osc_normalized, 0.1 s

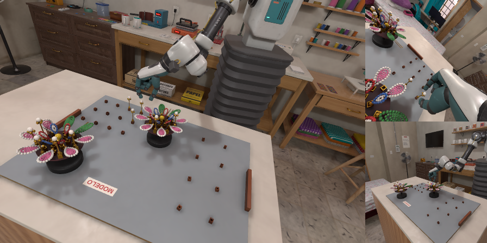R 417 -480 111, 1 -5 -100, -2 -100 5, 12, tips 15 28 125, 15 66 126, 6 44 74, -10 40 66, -21 39 59. Base. Camera 1015 -361 475, -80 5 -60, -7 98 16

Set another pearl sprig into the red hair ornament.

[-0.032, -0.030, -0.033, 0.000, 0.000, 0.000, 0.75, 0.000, 0.000, 0.000, 0.000, 0.000, 0.000, 0.000, 0.000, 0.000, 0.000, 0.000, 0.000, 0.000, 0.000, 0.000, 0.000, 0.000, 0.000]
